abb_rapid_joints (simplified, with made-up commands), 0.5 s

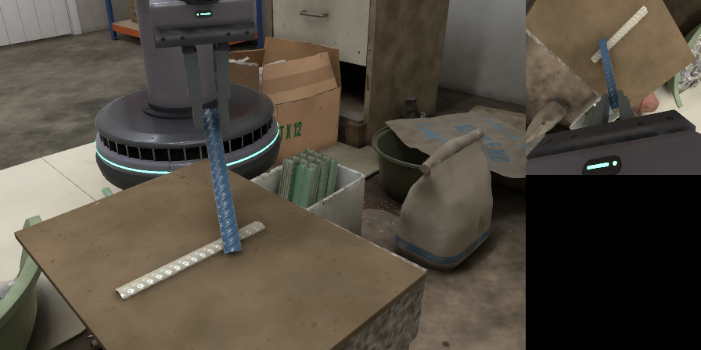R joints 31 96 57 -9 36 -9, 458 -256 433, -5 3 -100, -51 -86 0, 19. Torso joints 27. Camera 935 -593 653, -66 58 -47, 67 74 -4
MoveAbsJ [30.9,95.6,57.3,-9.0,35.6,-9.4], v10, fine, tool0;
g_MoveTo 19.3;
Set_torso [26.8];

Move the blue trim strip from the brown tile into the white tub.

MoveAbsJ [35.6,91.3,68.5,-8.2,32.8,-9.0], v150, fine, tool0;
g_MoveTo 0.0;
